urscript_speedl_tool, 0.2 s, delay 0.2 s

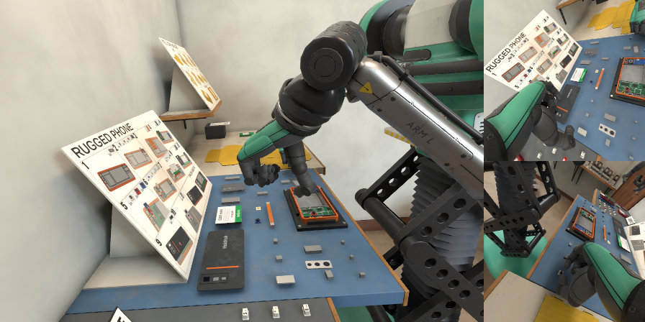R 174 334 847, 16 99 0, 0 0 -100, 4, tips 18 33 107, 18 61 108, 6 43 74, -10 40 66, -21 40 59. L 46 182 376, 11 99 11, 75 -1 -66, 36, tips 15 -12 112, 15 -82 113, 6 -44 74, -10 -40 66, -22 -39 59. Base. Camera 349, -3 32 95, 100 8 0

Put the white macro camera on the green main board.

speedl(in_tool([0.003, -0.003, 0.011, 0.00, 0.00, 0.00]), a=5) # right
rq_move(243) # right
set_thumb([0.000, 0.000, 0.000]) # right
set_index([0.000, 0.000, 0.000]) # right
set_middle([0.000, 0.000, 0.000]) # right
set_ring([0.000, 0.000, 0.000]) # right
set_little([0.000, 0.000, 0.000]) # right
speedl(in_tool([0.000, 0.000, 0.000, 0.00, 0.00, 0.00]), a=5) # left
rq_move(160) # left
set_thumb([0.000, 0.000, 0.000]) # left
set_index([0.000, 0.000, 0.000]) # left
set_middle([0.000, 0.000, 0.000]) # left
set_ring([0.000, 0.000, 0.000]) # left
set_little([0.000, 0.000, 0.000]) # left
set_base([0.000, 0.000, 0.00])
